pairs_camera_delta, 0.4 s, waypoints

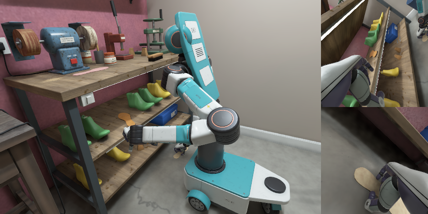R 171 430 1529, 6 91 41, -81 -20 55, 17, tips 17 22 105, 17 74 104, 7 34 82, -8 31 75, -18 31 66. L -152 185 860, -37 73 58, 7 65 -76, 38, tips 15 -9 115, 15 -87 116, 6 -36 87, -9 -31 78, -18 -33 70. Camera 1021, -6 -91 -41

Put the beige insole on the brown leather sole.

R: position x=-11 y=+10 z=-26 rotation rx=-0.3 ry=-3.6 rz=-1.6 grip=-16 thumb thumb_x=+0 thumb_y=+9 thumb_z=-3 index index_x=+1 index_y=-8 index_z=-2 middle middle_x=+0 middle_y=-2 middle_z=-6 ring ring_x=+0 ring_y=-2 ring_z=-6 little little_x=+1 little_y=+0 little_z=-7 | L: position x=+0 y=+0 z=+0 grip=-1 thumb thumb_x=+0 thumb_y=+0 thumb_z=+0 middle middle_x=+0 middle_y=+0 middle_z=+0 ring ring_x=+0 ring_y=+1 ring_z=-1 little little_x=+0 little_y=+0 little_z=+0
